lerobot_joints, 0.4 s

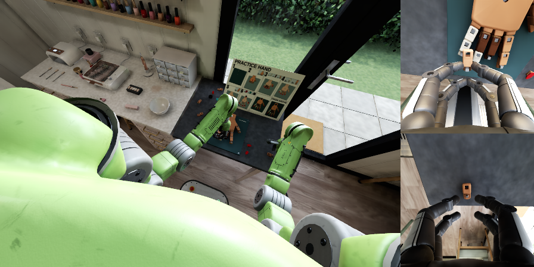R joints 9 -7 37 73 127 127 121, 479 -298 49, 1 -14 -99, 100 5 0, 27, tips 18 -21 146, 18 22 146, -18 22 146, -18 -22 146. L joints -19 -7 53 53 132 136 -114, 458 53 68, -14 -2 -99, 13 -99 0, 12, tips 18 14 145, 18 -14 145, -18 -5 146, -18 4 146. Torso joints 732. Base. Camera 91 23 798, 41 17 -90, 38 -93 0
{"right_j1.pos": 9.3, "right_j2.pos": -7.1, "right_j3.pos": 37.2, "right_j4.pos": 73.4, "right_j5.pos": 127.2, "right_j6.pos": 126.5, "right_j7.pos": 121.2, "right_grip.pos": 21, "right_thumb_x.pos": 18.5, "right_thumb_y.pos": -21.2, "right_thumb_z.pos": 146.4, "right_index_x.pos": 18.4, "right_index_y.pos": 21.9, "right_index_z.pos": 146.4, "right_middle_x.pos": -18.4, "right_middle_y.pos": 21.6, "right_middle_z.pos": 146.3, "right_ring_x.pos": -18.4, "right_ring_y.pos": -21.7, "right_ring_z.pos": 146.3, "left_j1.pos": -18.7, "left_j2.pos": -6.7, "left_j3.pos": 53.3, "left_j4.pos": 53.2, "left_j5.pos": 132.5, "left_j6.pos": 136.2, "left_j7.pos": -114.0, "left_grip.pos": 9, "left_thumb_x.pos": 18.3, "left_thumb_y.pos": 13.6, "left_thumb_z.pos": 145.3, "left_index_x.pos": 18.4, "left_index_y.pos": -14.1, "left_index_z.pos": 145.3, "left_middle_x.pos": -18.4, "left_middle_y.pos": -5.5, "left_middle_z.pos": 145.6, "left_ring_x.pos": -18.4, "left_ring_y.pos": 4.2, "left_ring_z.pos": 145.7, "t1.pos": 731.8, "forward.pos": 0.0, "left.pos": 0.0, "turn_left.pos": 0.0}

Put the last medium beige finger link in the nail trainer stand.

{"right_j1.pos": 9.3, "right_j2.pos": -7.1, "right_j3.pos": 37.1, "right_j4.pos": 73.3, "right_j5.pos": 127.2, "right_j6.pos": 126.5, "right_j7.pos": 121.2, "right_grip.pos": 21, "right_thumb_x.pos": 18.5, "right_thumb_y.pos": -21.2, "right_thumb_z.pos": 146.4, "right_index_x.pos": 18.4, "right_index_y.pos": 22.0, "right_index_z.pos": 146.3, "right_middle_x.pos": -18.4, "right_middle_y.pos": 21.7, "right_middle_z.pos": 146.2, "right_ring_x.pos": -18.4, "right_ring_y.pos": -21.8, "right_ring_z.pos": 146.2, "left_j1.pos": -25.7, "left_j2.pos": -5.8, "left_j3.pos": 50.0, "left_j4.pos": 53.9, "left_j5.pos": 135.5, "left_j6.pos": 133.2, "left_j7.pos": -110.9, "left_grip.pos": 0, "left_thumb_x.pos": 18.2, "left_thumb_y.pos": -6.3, "left_thumb_z.pos": 135.3, "left_index_x.pos": 18.4, "left_index_y.pos": 14.5, "left_index_z.pos": 129.4, "left_middle_x.pos": -18.4, "left_middle_y.pos": 24.6, "left_middle_z.pos": 126.4, "left_ring_x.pos": -18.4, "left_ring_y.pos": -25.4, "left_ring_z.pos": 125.8, "t1.pos": 731.8, "forward.pos": 0.1, "left.pos": 0.1, "turn_left.pos": 0.0}
